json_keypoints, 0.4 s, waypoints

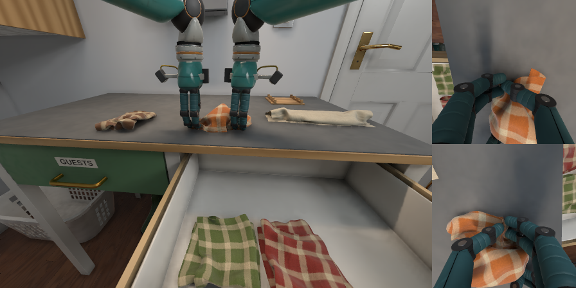R 584 -22 195, -1 1 -100, -98 20 1, 0, tips 0 -9 145, 12 9 146, -12 8 146. L 577 101 195, -1 0 -100, 100 -3 -1, 0, tips 0 5 141, 12 -5 144, -12 -7 144. Base. Head 5 28. Camera 189 8 340, 88 8 -47, 9 -100 0
{"right": {"points": [585.4, -23.4, 315.1, 594.4, -24.1, 195.0, 574.6, -20.0, 195.2], "thumb": [0.0, -8.6, 144.5], "index": [11.5, 9.1, 146.3], "middle": [-11.5, 8.5, 146.5]}, "left": {"points": [577.7, 100.6, 314.9, 586.9, 100.5, 194.9, 566.9, 101.0, 195.0], "thumb": [0.0, 4.6, 141.5], "index": [11.5, -4.8, 143.6], "middle": [-11.5, -6.5, 144.2]}, "base": [0.0, 0.0, 0.000], "head": [0.087, 0.488]}

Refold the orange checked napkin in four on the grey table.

{"right": {"points": [587.5, -24.2, 314.1, 596.3, -24.9, 194.0, 576.8, -20.8, 194.2], "thumb": [0.0, -3.9, 146.0], "index": [11.5, 1.9, 146.3], "middle": [-11.5, 0.2, 146.6]}, "left": {"points": [580.7, 101.1, 313.9, 590.0, 101.0, 193.9, 570.0, 101.5, 194.0], "thumb": [0.0, -10.4, 132.4], "index": [11.5, 7.8, 137.6], "middle": [-11.5, 7.5, 137.3]}, "base": [0.0, 0.1, 0.000], "head": [0.086, 0.488]}
